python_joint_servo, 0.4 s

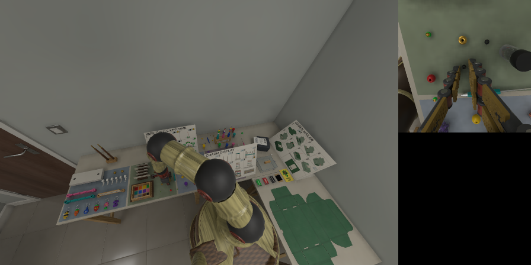R joints -34 39 50 77 0 13 131, 447 287 20, 0 0 -100, 99 -12 0, 16. Torso joints 426. Base. Camera 48 171 1110, 58 -21 -79, -33 -94 0
arm.servo_j([-0.601, 0.680, 0.880, 1.345, 0.001, 0.233, 2.295])
arm.gripper.move(0.016)
torso.move(0.426)
base.move(0.000, 0.000, 0.000)

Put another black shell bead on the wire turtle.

arm.servo_j([-0.603, 0.684, 0.882, 1.344, -0.002, 0.228, 2.300])
arm.gripper.move(0.006)
